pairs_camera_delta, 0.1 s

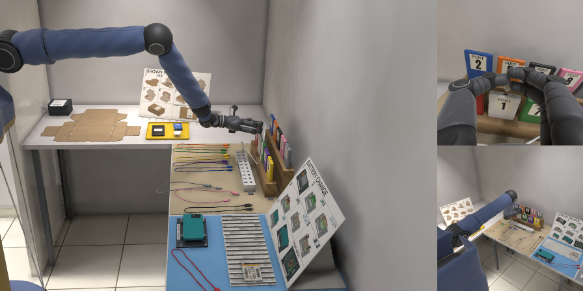R 203 -92 2156, 98 11 16, 12 31 -94, 0, tips 0 -13 160, 15 4 159, -15 10 162. Base. Camera 1012, 3 -91 -42

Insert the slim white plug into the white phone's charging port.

position x=+0 y=+3 z=+1 rotation rx=+0.4 ry=+0.0 rz=-0.1 thumb thumb_x=+0 thumb_y=+5 thumb_z=-3 index index_x=+0 index_y=+1 index_z=+1 middle middle_x=+0 middle_y=-7 middle_z=-3 | base forward=+0 left=+0 turn_left=+0.0
